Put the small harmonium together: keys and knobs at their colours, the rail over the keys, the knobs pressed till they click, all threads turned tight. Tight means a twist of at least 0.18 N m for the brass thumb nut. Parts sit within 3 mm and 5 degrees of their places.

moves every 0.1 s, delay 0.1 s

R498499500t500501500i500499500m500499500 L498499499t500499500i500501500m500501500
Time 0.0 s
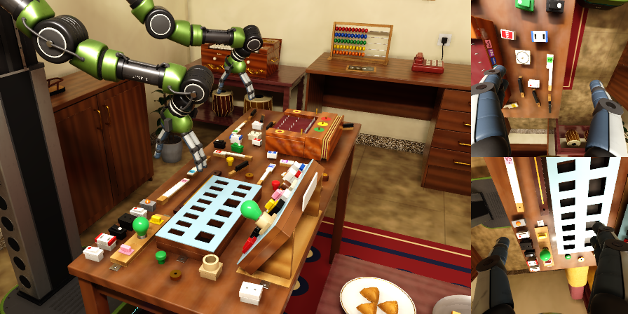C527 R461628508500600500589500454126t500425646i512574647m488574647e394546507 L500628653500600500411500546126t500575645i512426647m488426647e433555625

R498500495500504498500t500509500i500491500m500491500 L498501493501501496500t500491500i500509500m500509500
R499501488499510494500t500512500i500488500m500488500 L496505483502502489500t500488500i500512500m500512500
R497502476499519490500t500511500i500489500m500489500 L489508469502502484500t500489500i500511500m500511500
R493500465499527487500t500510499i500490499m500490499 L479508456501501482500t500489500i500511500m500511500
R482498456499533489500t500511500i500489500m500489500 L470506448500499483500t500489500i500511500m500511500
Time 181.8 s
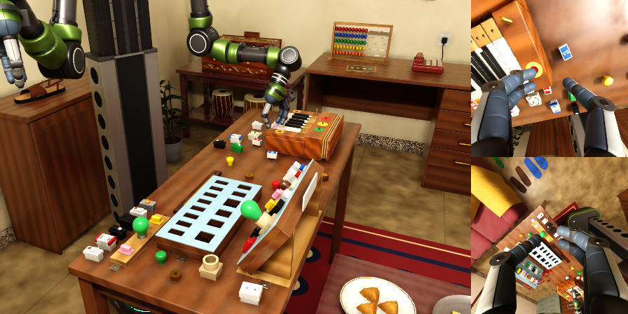C527 R385558465500600500447499585024t500479645i512520647m488520647e380566537 L535643607501600503421502438041t500530646i512471646m488471646e470576651

L452516463499527502500
L453516463499527502500
L453515462499527501500
L453515462499528501500
L453515462499528501500
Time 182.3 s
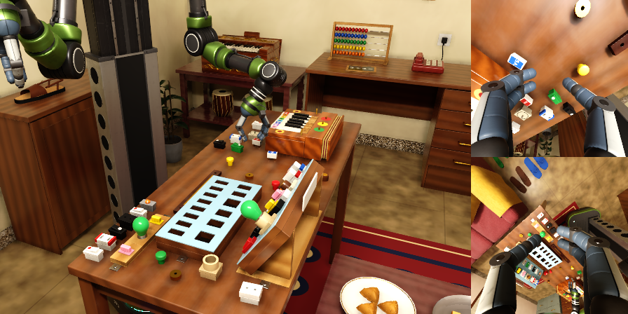C527 R385558465500600500447499585024t500479645i512520647m488520647e380566537 L514650591501600502403501475041t500530646i512471646m488471646e468576651

L453516463498528501500
L453515462498527501500
L453515463498527501500
L455514464499526501500
L459513467499524501500
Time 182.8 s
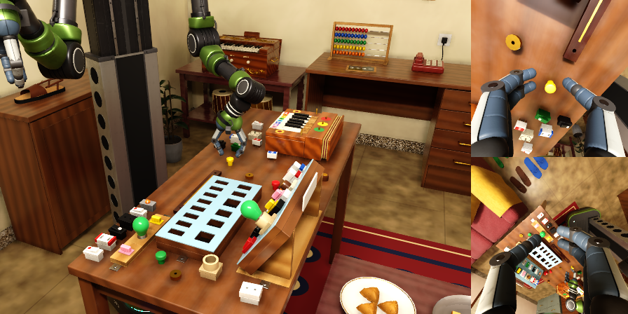C527 R385558465500600500447499585024t500479645i512520647m488520647e380566537 L493657574501600501401501517041t500530646i512471646m488471646e471575644

L467510473499519501500
L476507481499514501500
L486504490499508501500
L493502496
hold
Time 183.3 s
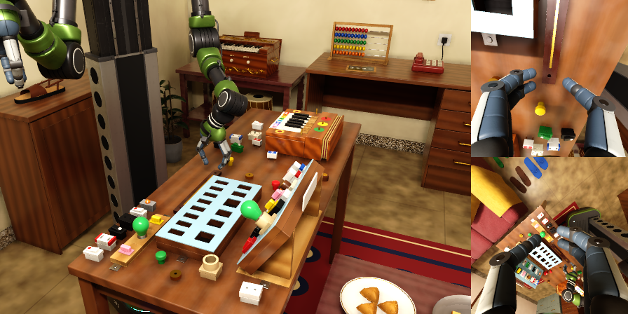C527 R385558465500600500447499585024t500479645i512520647m488520647e380566537 L481661564500600500408500540041t500530646i512471646m488471646e472574634

L499500500500501500500
L500499501
hold
hold
hold
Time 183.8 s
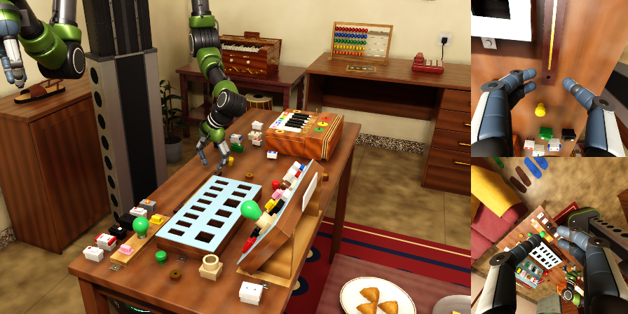C527 R385558465500600500447499585024t500479645i512520647m488520647e380566537 L481661564500600500409500541041t500530646i512471646m488471646e472574633

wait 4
L501500502
hold
hold
hold
L500508501
L501516501
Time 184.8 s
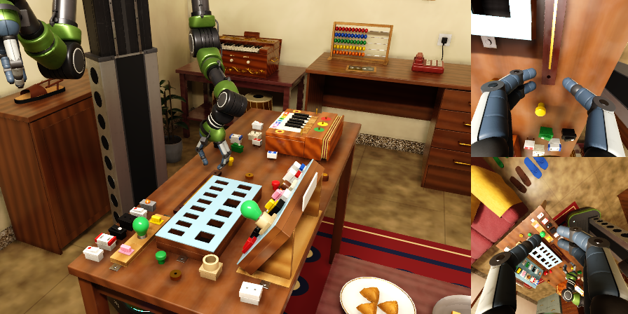C527 R385558465500600500447499585024t500479645i512520647m488520647e380566537 L481661564500600500409500541041t500530646i512471646m488471646e472574633

L501521500
L501520501
L500518501
L500515502
L500509501
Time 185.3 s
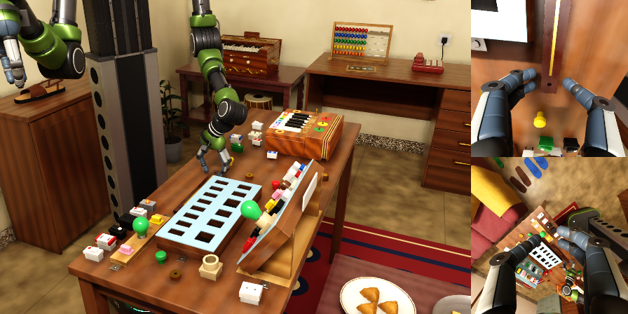C527 R385558465500600500447499585024t500479645i512520647m488520647e380566537 L482669564500600500409500541041t500530646i512471646m488471646e474573629

L500504501
hold
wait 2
Lt500496500i500503500m500504500
Lt500495500i500504500
Lt500495500m500505500
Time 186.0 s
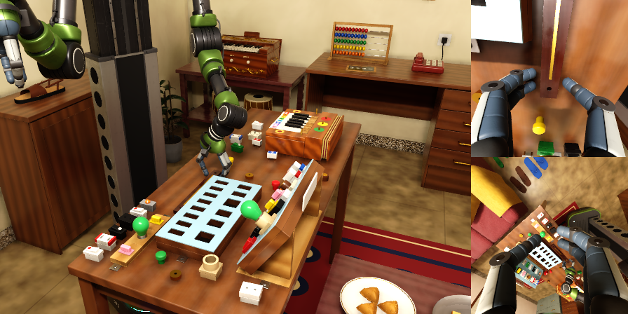C527 R385558465500600500447499585024t500479645i512520647m488520647e380566537 L481671564500600500409500541040t500529646i512472646m488472646e474572628

Lt500495500i500504500m500504500
Lt500495500i500504500m500504500
Lt500495500m500504500
Lt500495500i500504500m500504500
Lt500499499i500499500m500501500
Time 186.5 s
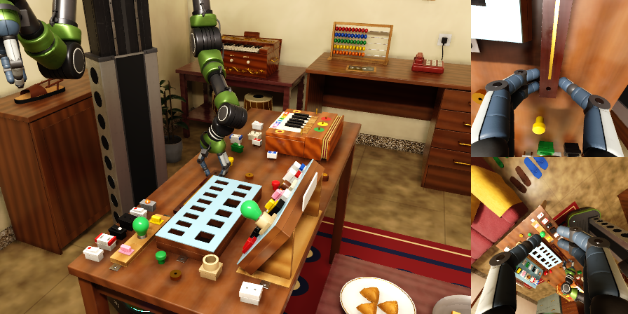C527 R385558465500600500447500585024t500479645i512520647m488520647e380566537 L481671564500600500409500541028t500522646i512477646m488478647e474572628

Lt500494498i500503499m500504499
Lt500489496i500507498m500508498
Lt500486495i500510497m500510497
hold
Lm500511497
Li500510497
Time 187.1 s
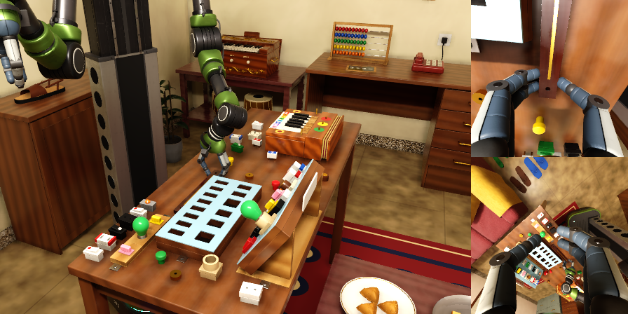C527 R385558465500600500447499585024t500479645i512520647m488520647e380566537 L482671564500600500409500541025t500520645i512478646m488478647e474572628

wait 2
L500491502
L498484505
L493481514
L487485524
L484496528
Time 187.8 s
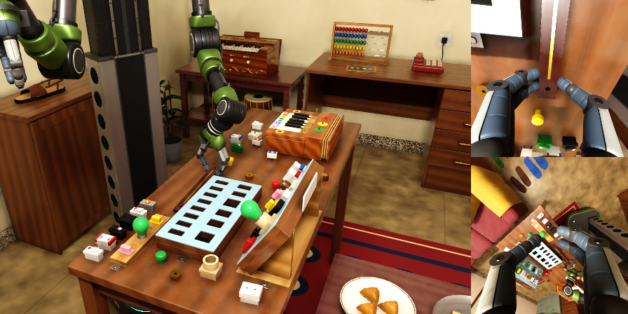C527 R385558465500600500447499585024t500479645i512520647m488520647e380566537 L480667566500600500409500541025t500520645i512478646m488478647e473573632

L486506525
L491513516
L496515508
L499511503
hold
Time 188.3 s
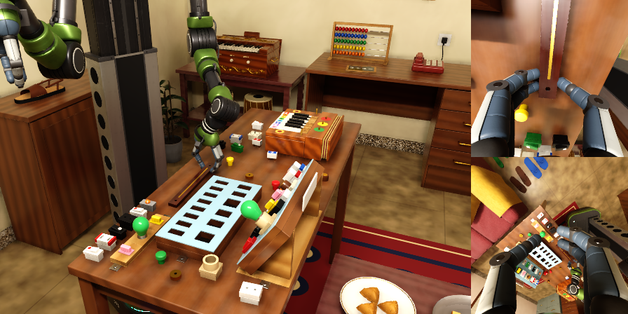C527 R385558465500600500447500585024t500479645i512520647m488520647e380566537 L476670574500600500409500541025t500520645i512478646m488478647e469575641

hold
hold
Lt500492497i500508498m500509497
L500500501t500497499i500503499m500503499
Lt500501500i500499500m500499500
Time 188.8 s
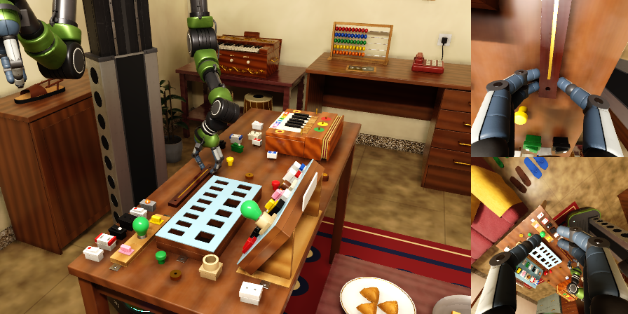C527 R385558465500600500447500585024t500479645i512520647m488520647e380566537 L476671574500600500409500541025t500520645i512478646m488478647e470575640

Lt500502500i500498500m500497500
Lt500503500i500496500m500496500
Lt500504500i500496500m500496500
Lt500507500i500494500m500495500
Li500496500
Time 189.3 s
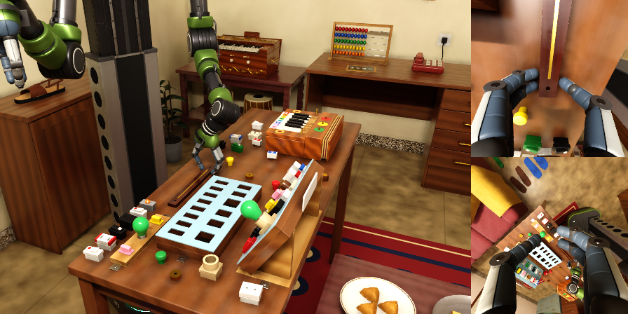C527 R385558465500600500447499585024t500479645i512520647m488520647e380566537 L476671574500600500409500541034t500525645i512474646m488474647e470575640

hold
Lt500502501
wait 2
L500498501t500501500
L499491500
L498484496
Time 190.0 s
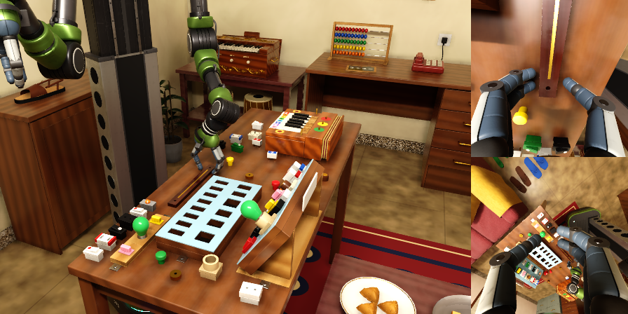C527 R385558465500600500447499585024t500479645i512520647m488520647e380566537 L476671574500600500409500541043t500530646i512471646m488471647e470575640

L493481484
L487483472
L483486463
L482490461
L485493467
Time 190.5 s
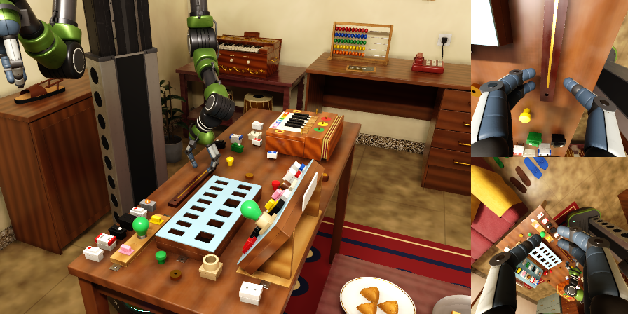C527 R385558465500600500447500585024t500479645i512520647m488520647e380566537 L471664564500600500409500541043t500531646i512471646m488471647e470574635

L489495476
L494496486
L496498494
L498499499
hold
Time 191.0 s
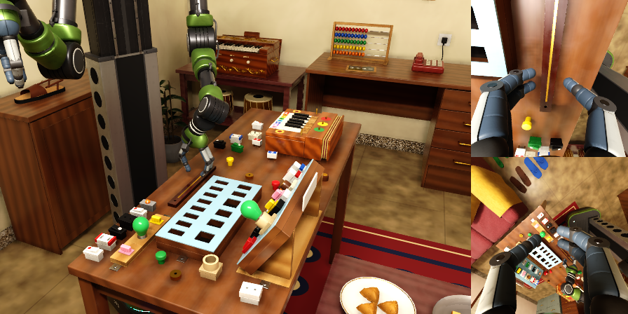C527 R385558465500600500447499585024t500479645i512520647m488520647e380566537 L467662555500600500409500541043t500531646i512471646m488471647e470572626

hold
hold
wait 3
L501506501t500497499i500501500m500502499
L501512500499501500500t500493499i500504500m500505499
L501517500t500497499i500501500m500502499
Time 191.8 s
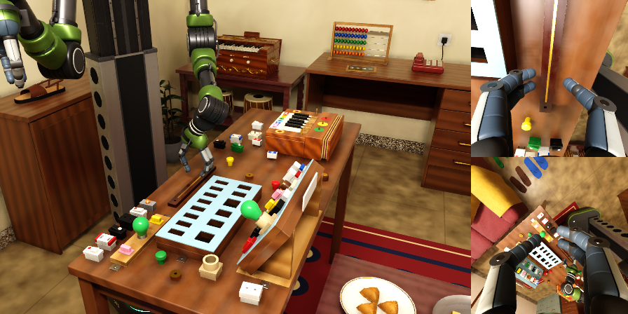C527 R385558465500600500447500585024t500479645i512520647m488520647e380566537 L467663555500600500409500541043t500531646i512471646m488471647e470572626

L500518499t500493498i500505499m500505499
L500516500t500503501i500499501m500498501
L500513501t500503501m500498501
L500508501i500498501
hold
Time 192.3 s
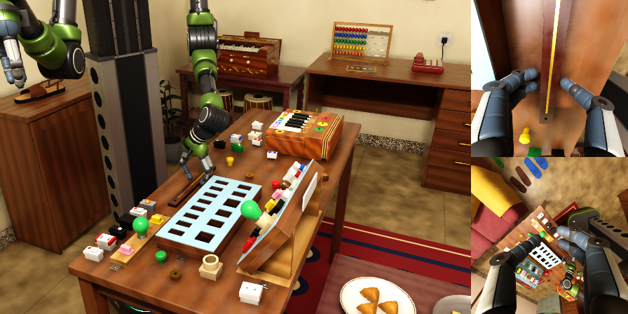C527 R385558465500600500447499585024t500479645i512520647m488520647e380566537 L467670554500600500409500542037t500527645i512473647m488473646e471570621

hold
hold
Lt500496500i500505500m500504500
Lt500495500m500505500
Lt500495500i500506500m500505500
Lt500495500i500506500m500505500
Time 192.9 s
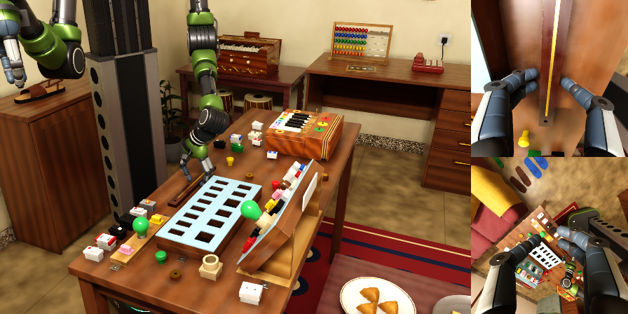C527 R385558465500600500447499585024t500479645i512520647m488520647e380566537 L467671554500600499409500542034t500526645i512475647m488475647e471570620

Lt500495500i500506500m500505500
Lt500495500i500506500m500505500
Lt500498499i500502499m500502499
Lt500493497i500506498m500505498
L500500502t500488495i500509496m500508497
Lt500486495i500511496m500510497
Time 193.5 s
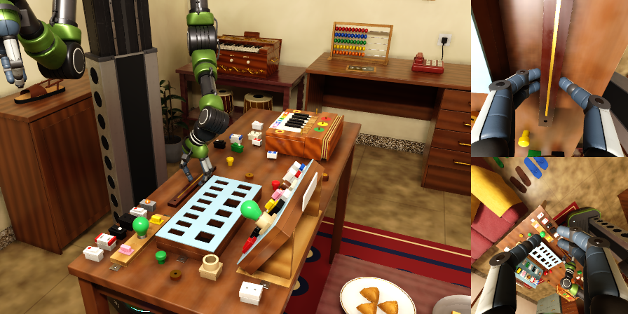C527 R385558465500600500447500585024t500479645i512520647m488520647e380566537 L467671554500600500409500542027t500523646i512479647m488479647e471570620

hold
Lt500488496
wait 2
L500494501
L500488501
L500484501
L500485502
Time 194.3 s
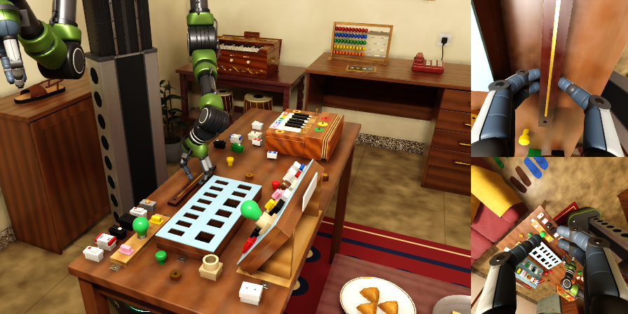C527 R385558465500600500447499585024t500479645i512520647m488520647e380566537 L467670554500600500409500542025t500521645i512479647m488479646e471570621

L500489501
hold
hold
hold
L501488502
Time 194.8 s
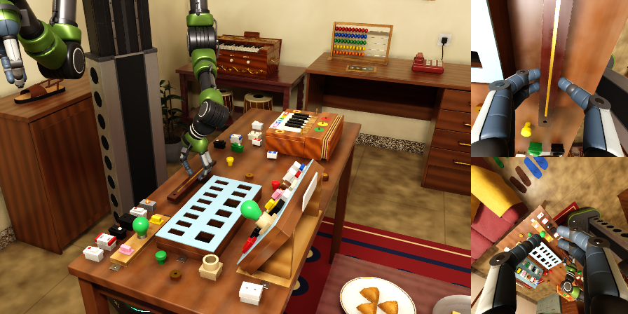C527 R385558465500600500447499585024t500479645i512520647m488520647e380566537 L467666554500600500409500542025t500521645i512479647m488479646e471571624

L502476503500498500500
L507461506500494500500
L513453510500489500500
L524453519500479500500
L535459527500470500500
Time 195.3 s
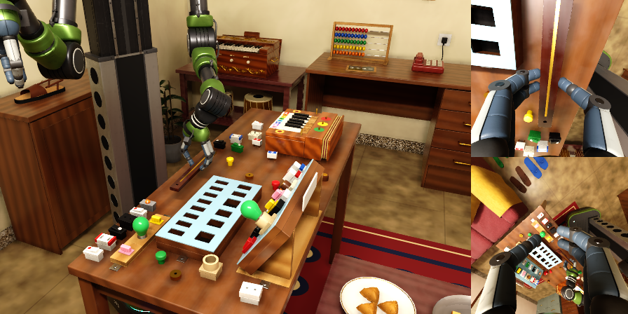C527 R385558465500600500447499585024t500479645i512520647m488520647e380566537 L469655555500600499407500536025t500521645i512479647m488479646e470573631

L543472533500463500500
L547483535500459500500
L548491536500457500500
L548494536500457500500
L549495536500458500500
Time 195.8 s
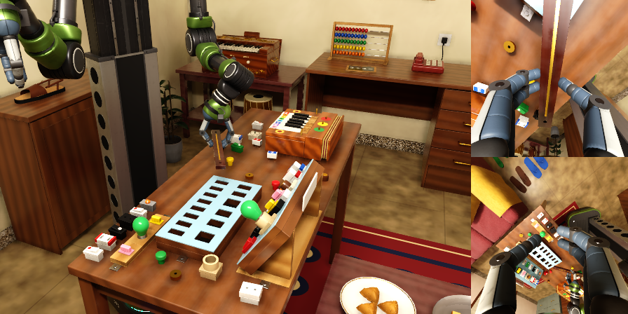C527 R385558465500600500447500585024t500479645i512520647m488520647e380566537 L487643568500600499401500484025t500521645i512479647m488479646e468576649

L549495536500458500500
L549495536500457499500
L548495536501457499500
L549495536501457499500
L549495536501458499500
